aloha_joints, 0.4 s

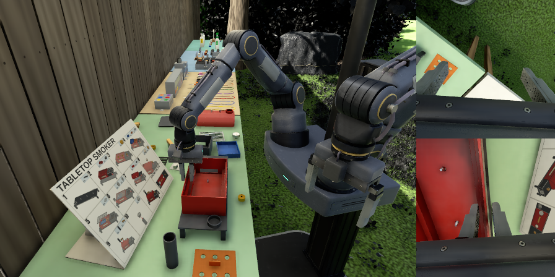R joints -32 57 -14 79 -7 53 135, 523 -3 118, -1 1 -100, 95 -31 -1, 19. L joints -2 -14 -23 114 -25 73 6, 273 390 298, 0 0 -100, -34 94 0, 110. Torso joints 574. Base. Camera 618 729 675, -20 -85 -48, -97 23 -1
[-0.039, -0.238, -0.396, 1.987, -0.439, 1.272, 0.099, 1.00, -0.552, 0.997, -0.251, 1.372, -0.124, 0.930, 2.362, 0.17, 0.574, 0.000, 0.000, 0.000]

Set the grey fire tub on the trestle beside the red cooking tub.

[-0.040, -0.238, -0.395, 1.987, -0.439, 1.272, 0.099, 1.00, -0.493, 0.812, -0.288, 1.479, -0.142, 0.976, 2.256, 0.27, 0.574, 0.000, 0.000, 0.000]
